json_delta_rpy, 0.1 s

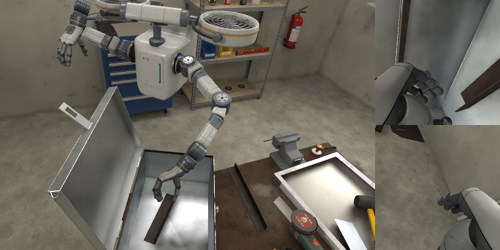R 321 -254 1289, 0 0 -100, 100 0 0, 96, tips 15 -12 123, 21 106 124, 4 106 125, -13 107 122, -28 104 102. L 580 346 957, 55 23 -80, -25 96 10, 36, tips 15 -21 125, 21 -72 125, 4 -72 125, -12 -73 122, -28 -75 109. Camera 1123 612 1815, -73 -28 -63, -41 91 7

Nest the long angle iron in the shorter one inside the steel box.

{"left": {"position": {"x": -4.3, "y": 5.7, "z": 22.5}, "rotation": {"roll": -1.9, "pitch": -2.7, "yaw": 0.1}, "grip": 0.38}}
